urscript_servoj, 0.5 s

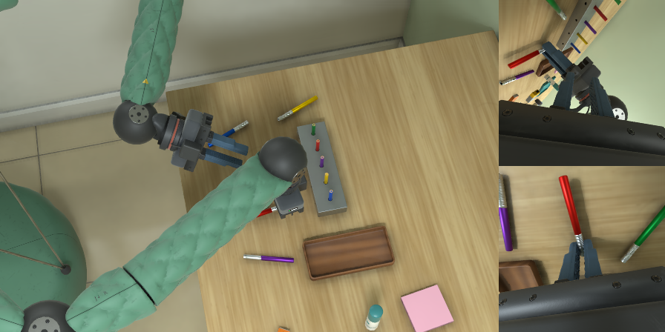R joints 80 -9 -88 66 -100 89 -156, 771 350 22, -1 0 -100, -77 64 1, 9. L joints 64 72 -83 140 -2 -84 34, 668 361 125, 91 28 -31, 10 56 82, 24. Torso joints 569. Camera 1092 -206 1576, -25 35 -90, 86 51 -4
servoj([1.4018, -0.1497, -1.5310, 1.1462, -1.7482, 1.5583, -2.7192]) # right
rq_move(235) # right
servoj([1.1118, 1.2550, -1.4447, 2.4401, -0.0351, -1.4665, 0.5949]) # left
rq_move(198) # left
set_torso([0.569])

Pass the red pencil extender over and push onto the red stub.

servoj([1.4245, -0.2126, -1.4238, 0.9482, -1.5643, 1.7057, -2.6765]) # right
rq_move(255) # right
servoj([1.1331, 1.1474, -1.4515, 2.4076, -0.0337, -1.5385, 0.5868]) # left
